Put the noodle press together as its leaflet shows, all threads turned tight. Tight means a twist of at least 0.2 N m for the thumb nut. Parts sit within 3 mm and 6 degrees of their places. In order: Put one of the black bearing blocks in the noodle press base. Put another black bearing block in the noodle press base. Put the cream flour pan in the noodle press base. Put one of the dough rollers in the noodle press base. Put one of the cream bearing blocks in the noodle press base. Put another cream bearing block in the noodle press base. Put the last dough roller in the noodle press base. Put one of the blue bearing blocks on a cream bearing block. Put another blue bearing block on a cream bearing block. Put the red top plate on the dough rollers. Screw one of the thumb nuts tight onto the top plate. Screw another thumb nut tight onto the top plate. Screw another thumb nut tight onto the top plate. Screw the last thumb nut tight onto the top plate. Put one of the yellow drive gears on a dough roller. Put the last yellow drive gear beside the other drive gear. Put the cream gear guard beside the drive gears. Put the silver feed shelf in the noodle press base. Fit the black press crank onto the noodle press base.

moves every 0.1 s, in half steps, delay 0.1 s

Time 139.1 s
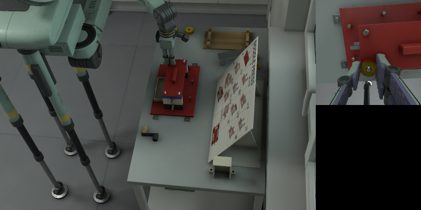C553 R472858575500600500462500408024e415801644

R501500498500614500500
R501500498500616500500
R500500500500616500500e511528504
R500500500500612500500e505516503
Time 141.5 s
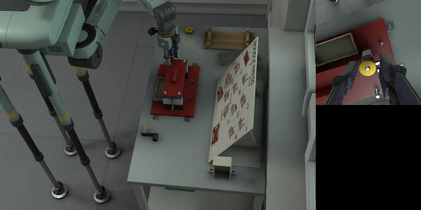C553 R473856575500600500545500590036e420814646

R535464507500462500500e500438484
R558478511500438500500e516452479
R576492516500420500500
R583500518500410500500e534482480
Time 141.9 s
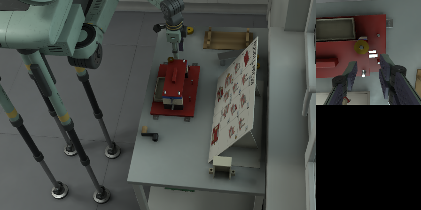C553 R482850576500600500513500599036e421804643

R585508519500406500500e542490477
R585518519501406498500
R586522517501406498500
R588522518501406498500
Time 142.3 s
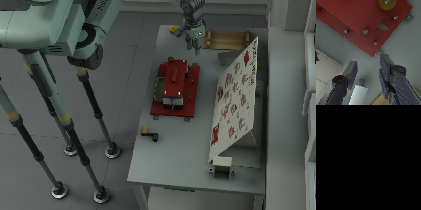C553 R503853581499600500438499579036e432800636

R588520518501406498500
R588520518502406496500
R587522520502404496500
R587522520501406498500
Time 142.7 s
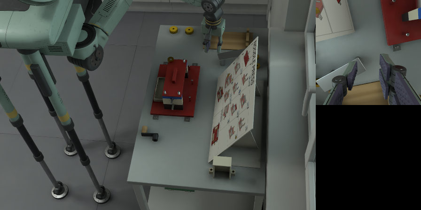C553 R522858585499600500402499520036e443799628

R588522518501404498500
R588522518501404498500
R586522517501408498500
R588524518501406498500
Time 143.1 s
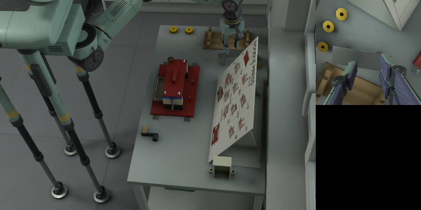C553 R538861589499600500409499459036e452801621

R588524518502404496500
R585526519502408496500
R576544516501418498500
R564562512503432499500
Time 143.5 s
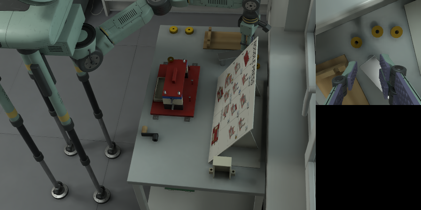C553 R558868593499600499463499407036e469811601

R542564507503456499500
R523556504501476498500
R509544505504490497500
R504514502
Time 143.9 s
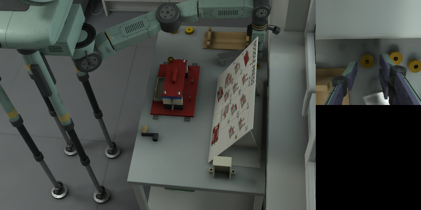C553 R564879594499600499485499401036e474819592

hold
R500500500
R500504500
R497512501
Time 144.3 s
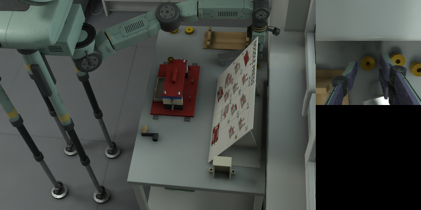C553 R564879594500600501485501401036e474819594

R496522503
R497526501
R498522499
R500512500
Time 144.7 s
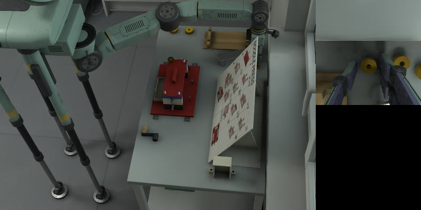C553 R564884595500600501485501401036e473821596

hold
hold
R501500498499500502479
hold
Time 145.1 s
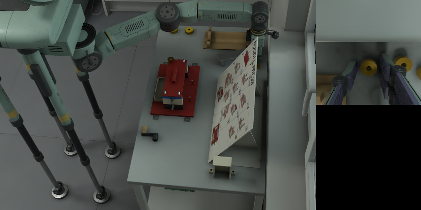C553 R564885595500600500485500401036e474821595

hold
hold
hold
hold
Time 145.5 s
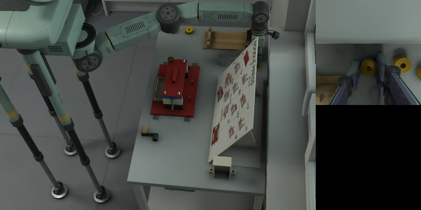C553 R564885595500600500485500401025e474821594

hold
hold
R500496500
R500484500
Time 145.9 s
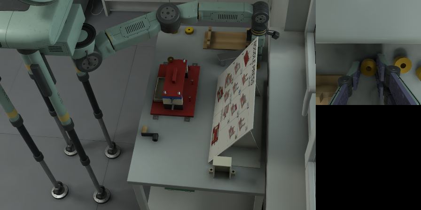C553 R564884595500600500485500401024e474821594

R500470500
R498464499
R498468499
R500482500
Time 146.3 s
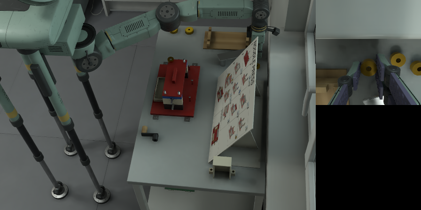C553 R564878594500600500485500401024e474819594

hold
hold
R499500502
hold
R499496502
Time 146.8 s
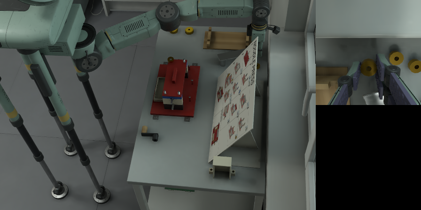C553 R564877594500600500485500401024e474818593

R494478499500496500500
R489458496500492500500
R479448493500486500500
R466450488500480500500
